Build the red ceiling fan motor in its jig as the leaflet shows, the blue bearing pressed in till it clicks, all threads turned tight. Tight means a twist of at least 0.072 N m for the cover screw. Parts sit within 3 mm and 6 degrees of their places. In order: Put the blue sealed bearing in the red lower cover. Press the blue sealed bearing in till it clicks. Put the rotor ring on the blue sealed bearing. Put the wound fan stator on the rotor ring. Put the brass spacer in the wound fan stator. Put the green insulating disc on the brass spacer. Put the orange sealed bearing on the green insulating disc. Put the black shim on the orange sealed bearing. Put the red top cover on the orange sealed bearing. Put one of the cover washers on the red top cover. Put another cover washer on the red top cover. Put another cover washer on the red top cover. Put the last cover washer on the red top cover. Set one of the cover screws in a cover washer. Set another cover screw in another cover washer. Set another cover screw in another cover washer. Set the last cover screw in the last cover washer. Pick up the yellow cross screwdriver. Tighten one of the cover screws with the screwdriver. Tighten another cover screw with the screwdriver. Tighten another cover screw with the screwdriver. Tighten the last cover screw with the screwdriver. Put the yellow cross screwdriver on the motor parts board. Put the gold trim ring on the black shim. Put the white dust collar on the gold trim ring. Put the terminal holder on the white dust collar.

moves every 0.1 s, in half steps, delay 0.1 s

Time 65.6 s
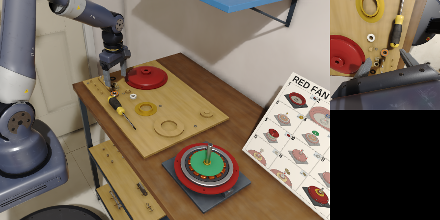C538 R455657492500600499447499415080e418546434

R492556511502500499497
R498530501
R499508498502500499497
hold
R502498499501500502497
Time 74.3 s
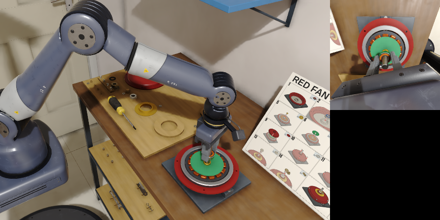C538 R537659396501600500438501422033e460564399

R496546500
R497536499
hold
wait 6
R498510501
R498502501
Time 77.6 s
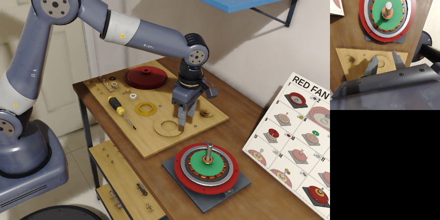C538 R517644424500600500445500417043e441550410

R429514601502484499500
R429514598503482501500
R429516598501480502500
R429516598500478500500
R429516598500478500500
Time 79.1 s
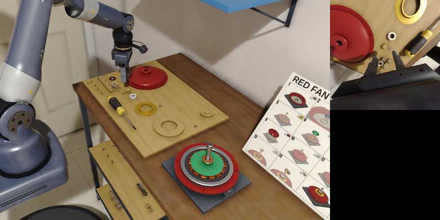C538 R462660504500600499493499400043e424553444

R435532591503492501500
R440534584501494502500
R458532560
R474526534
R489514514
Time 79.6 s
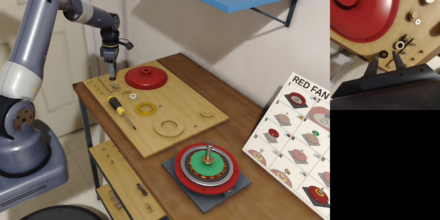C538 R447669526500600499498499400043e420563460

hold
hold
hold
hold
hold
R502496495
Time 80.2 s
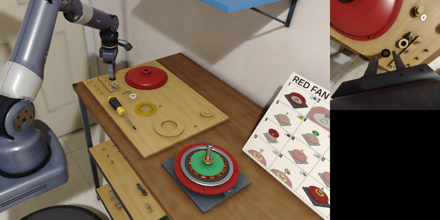C538 R446670527500600500498500400043e420564462

R504496494
R502498495
hold
hold
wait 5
R498512496
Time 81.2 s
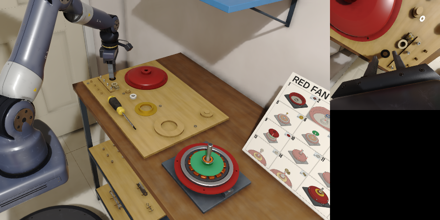C538 R446670526500600500498500400043e420564461

R496524497
R496526497
R499518498
R499510498
hold
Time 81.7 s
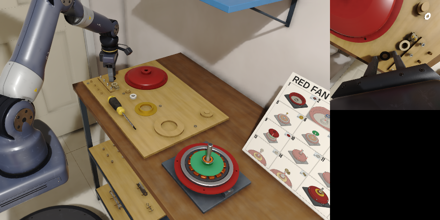C538 R446676526500600500498500400043e420566463

hold
R498500496500500500497
hold
hold
R501500497500500500497
hold
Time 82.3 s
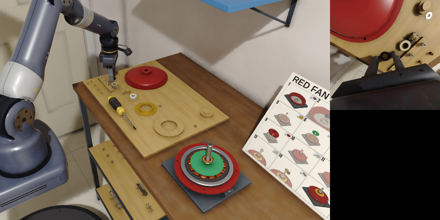C538 R445676526500600500498500400037e420566463

R501500497500500500497
hold
R501500497500500500497
hold
R501500497500500500497
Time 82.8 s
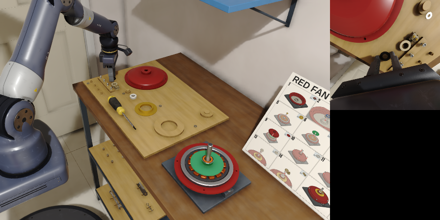C538 R445676526500600500498500400031e420566463

hold
R500500496500500500497
hold
hold
R499500498
hold
R499500498500500500497
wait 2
R502482495
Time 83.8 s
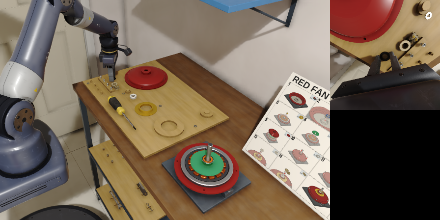C538 R445676526500600500498500400028e420566463

R507460488
R525440464501504502500
R541432438501506502500
R555436420500508500500
R561448409499510498500
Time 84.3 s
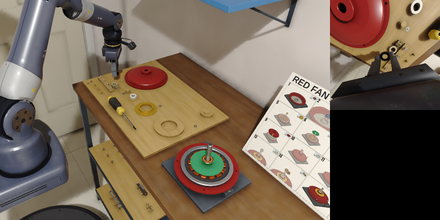C538 R452663517500600500495500400028e421559455

R565458404500512500500
R567464404500512500500
R570468400500514500500
R568474401500516500500
R569476398499518498500
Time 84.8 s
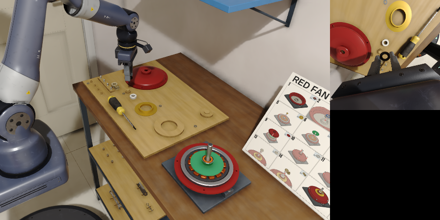C538 R470653491500600501483501401028e424549437

R568476401497520499500
R568478401498520501500
R570482400500520500500
R570484400499522498500
R568484401499522498500
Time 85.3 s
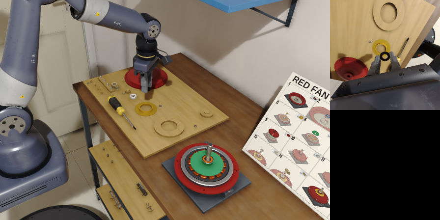C538 R491647461500600501463501407028e429546422

R568486401497520499500
R570488400498520501500
R571488399500518500500
R570488400499516498500
R570490400499514498500
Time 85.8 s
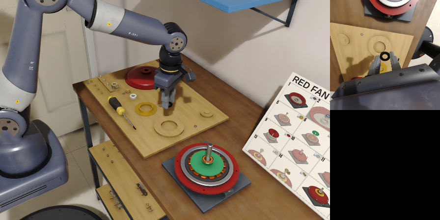C538 R508644436500600501448500415028e435547415

R570492400499512498500
R569494398500510500500
R570496400500510500500
R567498404499508498500
R561500411497506499500
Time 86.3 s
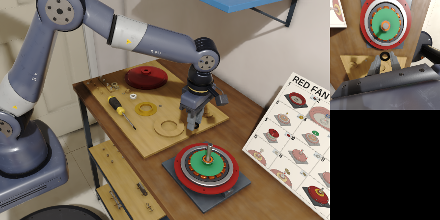C538 R527642409499600501439500421028e447553405

R547504431
R529508455
R513506481
hold
R498498501
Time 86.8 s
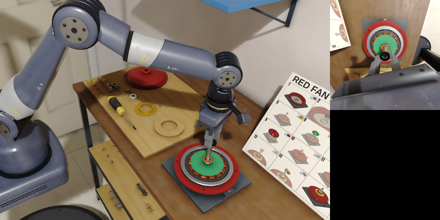C538 R537644395500600500438500422028e456560399

hold
hold
hold
R496500502
hold
hold
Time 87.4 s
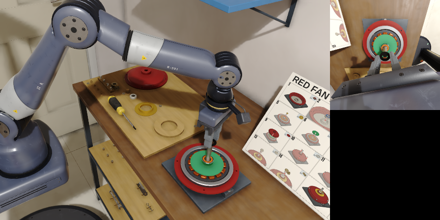C538 R536644396500600500438500422028e456560399

R498498501
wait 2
R497508499
R497516499
R497518499
R500514500
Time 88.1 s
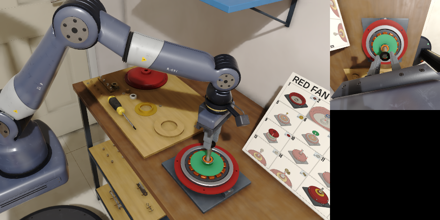C538 R536646396500600500438500422028e456560399

hold
hold
R497498499
hold
R497502499
R498516501
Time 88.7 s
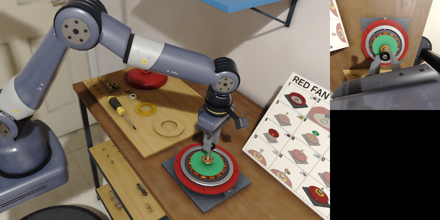C538 R536647396500600500438500422028e457561399

R498534501
R499548498
R499552498
R497542499
R498528501
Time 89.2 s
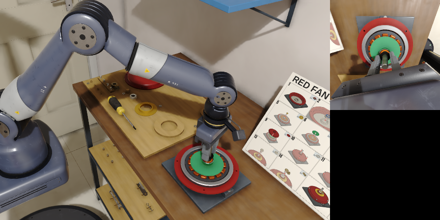C538 R536659396500600500438500422029e460564399

R498512501
hold
hold
R497500499500500500510
hold
hold
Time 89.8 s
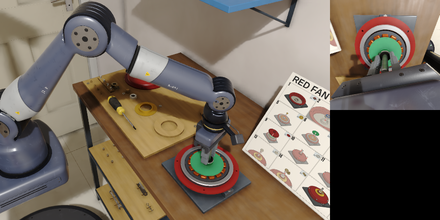C538 R536661396500600500438500422029e461565399

hold
hold
hold
R500478500
R500456500
R500434500
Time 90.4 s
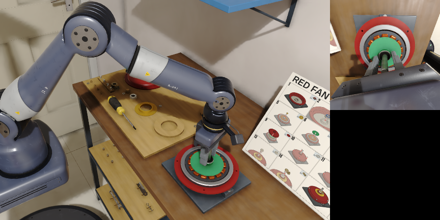C538 R536660396500600500438500422039e460564399

R496424502
R488430508
R476448520
R450470544
R426484567500500500520
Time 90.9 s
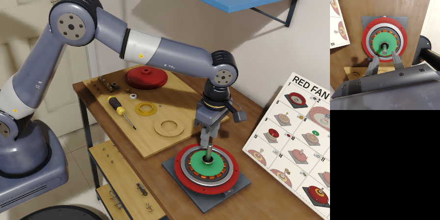C538 R534643398500600500438500422039e453558400

R415494581
R412500584
R413506586
R416510589
R421512593
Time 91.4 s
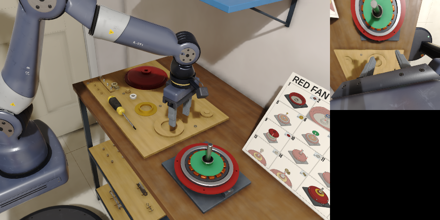C538 R512641419500600499438500422059e436547408

R426512595
R433514601
R439516605501498502500
R447518607
R454518608
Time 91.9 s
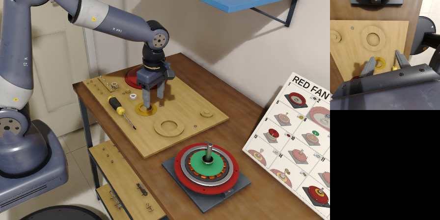C538 R493645447500600499438500421059e427544416

R461520614
R469520615
R478520617
R485520618
R491520620
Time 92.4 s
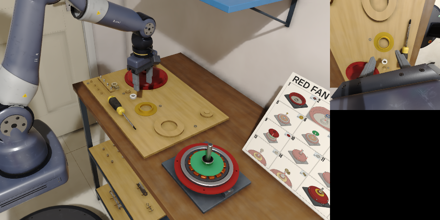C538 R483652481500600499438499421059e430550434

R496522622502498499500
R501522622
R503520618
R506520615
R509520607
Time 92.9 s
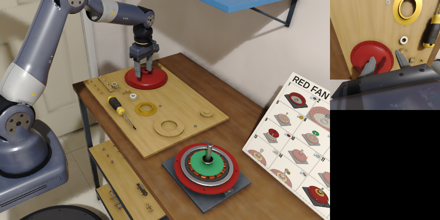C538 R482657514500600499439500421059e435566455

R508514581
R505508551
R502502523
R503500505
hold
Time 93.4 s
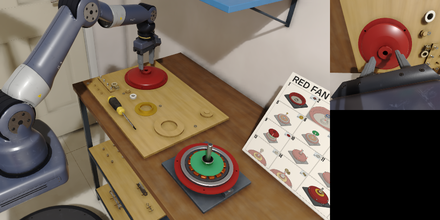C538 R483661531500600500439500421059e437577464

hold
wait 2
R500498496
R502496495
R502496495
hold
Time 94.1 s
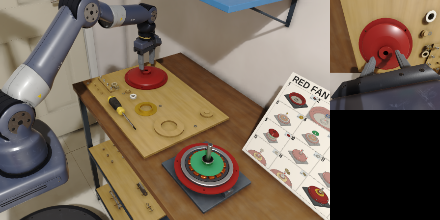C538 R484661530500600500439500421059e438577464

hold
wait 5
R496514497500498500500
R494532496
R496534495
R498526496
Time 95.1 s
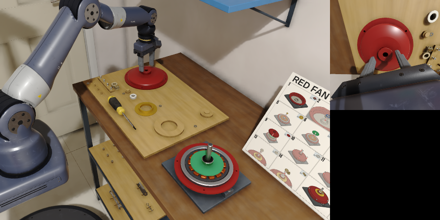C538 R483664530500600500440500420059e438578464

R498514496
hold
hold
hold
R501498497501500502460
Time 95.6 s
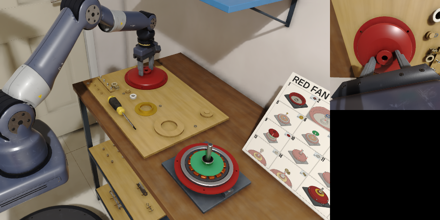C538 R483668530500600500440500420059e438579465

R501498497501500502460
R501498497500500500460
R499498498500500500460
R499498498500500500490
R499498498500500500490
R498498496500500500490
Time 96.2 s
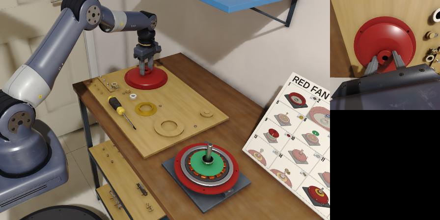C538 R483668530500600500439500420043e439579465

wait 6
R499498498
hold
hold
R500480491
R500462478
R508448447
R515444415
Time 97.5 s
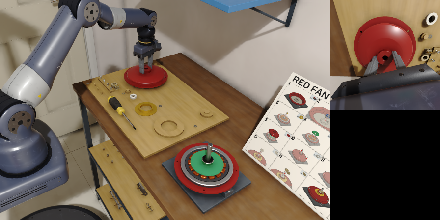C538 R484662525500600500440500420043e438573460

R519446396
R520452389
R522458383
R523462382
R527466385500502500500
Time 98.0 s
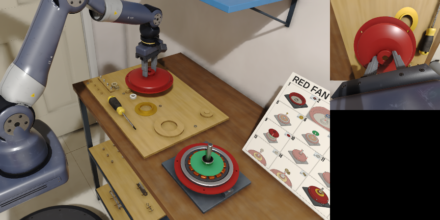C538 R489651498500600500440500420043e436559444

R529468384
R531468383
R533470384499502498500
R539472386
R542472389
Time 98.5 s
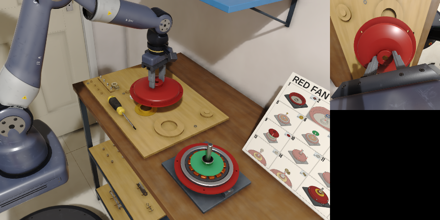C538 R499643463500600501438500421043e433548424

R547474389500502500500
R549476390
R554476390
R555478394
R558480395
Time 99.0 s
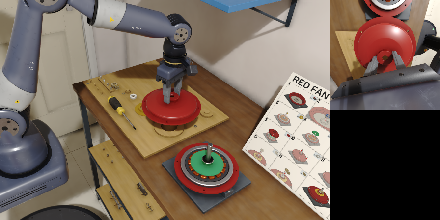C538 R511638437500600501438500422043e435547415

R561480395499502498500
R562484397
R563486396
R563492401
R561498409
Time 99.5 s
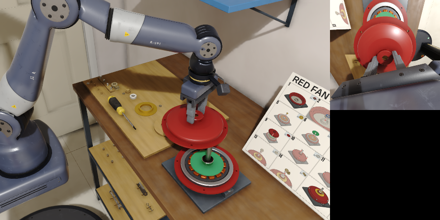C538 R528634408500600501437500422043e445552405

R544506435
R527510458
R511506481
hold
hold
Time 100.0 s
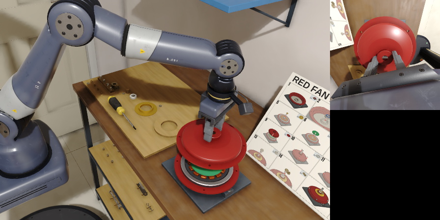C538 R536636395500600500437500422043e454558399

hold
hold
hold
R497496504
hold
hold
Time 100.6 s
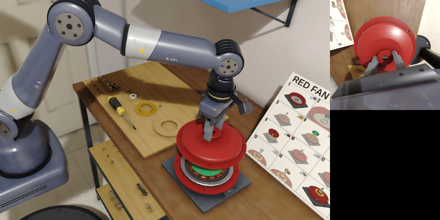C538 R536636396500600500437500422043e454558399

hold
R497516499
R497534499
R497542499
R497536499
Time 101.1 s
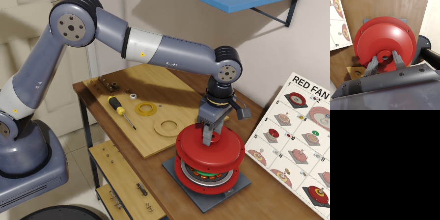C538 R536641396500600500437500422043e455559399

R497530499
R498520501
hold
R497498499
R497496499
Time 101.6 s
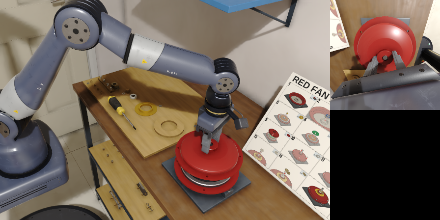C538 R536648396500600500437500422043e456561399

hold
R498500501
R497516499500502500500
R497536499
R499546498500502500500
R497544499500504500500
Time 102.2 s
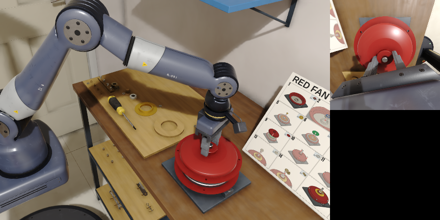C538 R536652396500600500436500423043e458562399

R497534499
R498524501
R498512501
hold
hold
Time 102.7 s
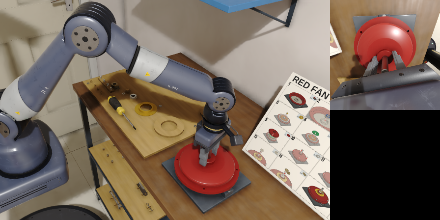C538 R536661396500600500435500424043e461565399

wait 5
R497500499500500500513
hold
hold
hold
hold
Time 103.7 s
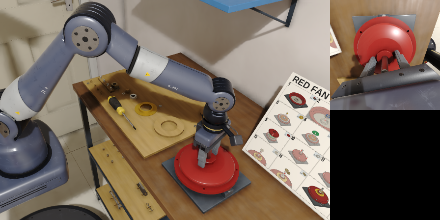C538 R536661396500600500435500424056e461565399

hold
R500478500
R500454500
R498432501
R496424502
R490436507
